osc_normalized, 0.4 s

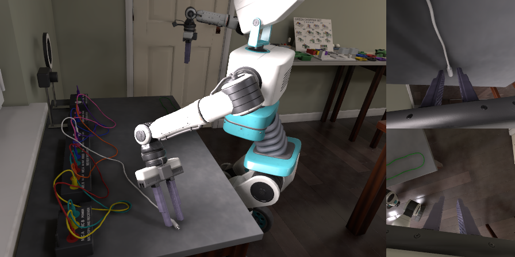R 539 -317 922, 0 -1 -100, 32 -95 1, 30. L 70 622 740, -53 24 -82, -41 -91 0, 30. Base. Camera -202 1166 1370, 36 -80 -47, -89 -45 9

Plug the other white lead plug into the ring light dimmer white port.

[0.000, 0.000, 0.000, 0.000, 0.000, 0.000, 0.54, -0.002, 0.000, -0.031, 0.006, -0.011, 0.003, 1.00, 0.000, 0.000, 0.000]
